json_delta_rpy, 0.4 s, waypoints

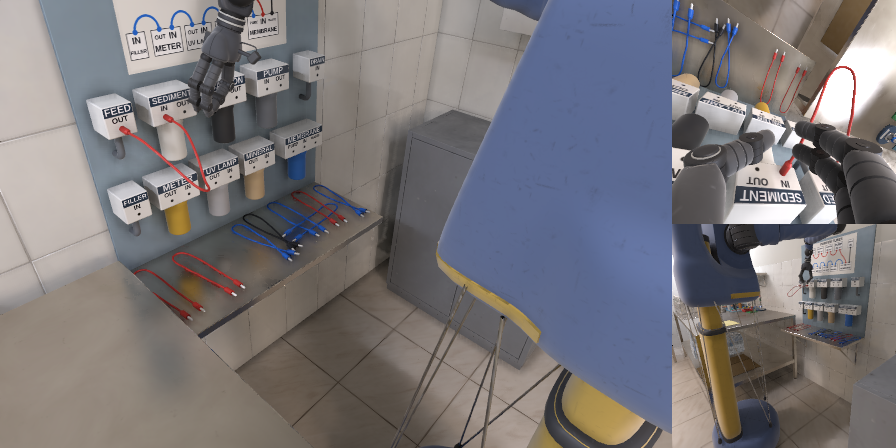R 815 178 1253, 11 33 -94, -47 85 24, 22, tips 0 -23 177, 15 22 178, -15 21 178. Base. Camera -124 678 1644, 58 -58 -57, -69 -73 4

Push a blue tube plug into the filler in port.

{"arm": {"position": {"x": -38.7, "y": -59.2, "z": -47.1}, "rotation": {"roll": -8.4, "pitch": -1.2, "yaw": 37.1}, "grip": 0.15, "thumb": {"thumb_x": 0.0, "thumb_y": -1.2, "thumb_z": -0.5}, "index": {"index_x": 0.0, "index_y": 0.0, "index_z": -0.9}, "middle": {"middle_x": 0.0, "middle_y": 1.1, "middle_z": -0.5}}, "base": {"forward": -0.3, "left": -0.1, "turn_left": 0.0}}
